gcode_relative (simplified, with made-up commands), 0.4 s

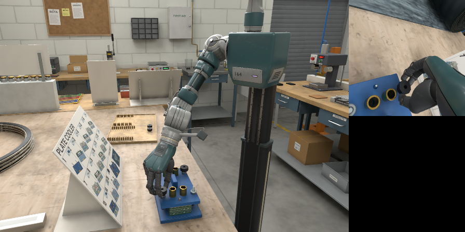R 609 43 89, 1 0 -100, 98 17 1, 25, tips 13 28 124, 25 69 125, 5 68 125, -10 40 61, -21 39 55. Base. Camera 1042 529 545, -67 -67 -32, -71 71 0

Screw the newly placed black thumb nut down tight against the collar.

G91 G1 X2.5 Y-1.1 Z-0.7 A-0.1 B0.0 C42.1 S28.3
M100 (thumb) 1.3 -3.3 0.1
M100 (index) 0.0 -0.5 0.1
M100 (middle) -0.1 1.2 0.2
M100 (little) 0.3 0.1 2.6
